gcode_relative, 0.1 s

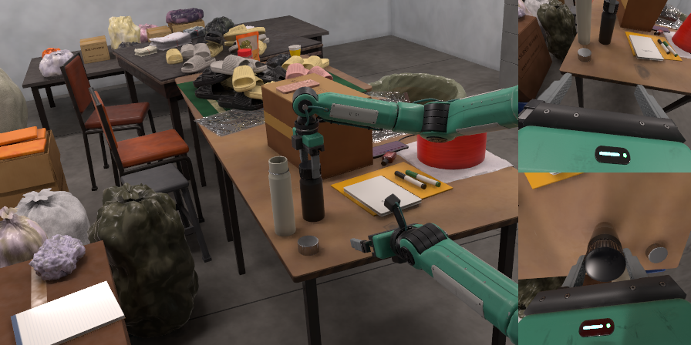R 490 -751 162, 0 0 -100, -8 100 0, 62. L 486 -330 166, 0 -91 -41, -100 0 0, 110. Camera 987 672 870, -21 -88 -42, -95 28 -11

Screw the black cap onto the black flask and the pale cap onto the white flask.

T1 G91 G1 X-0.5 Y4.7 Z15.6 A0.3 B0.0 C7.7 S52.6
T2 G91 G1 X0.1 Y-3.3 Z-0.5 A-0.2 B-0.4 C0.1 S110.0
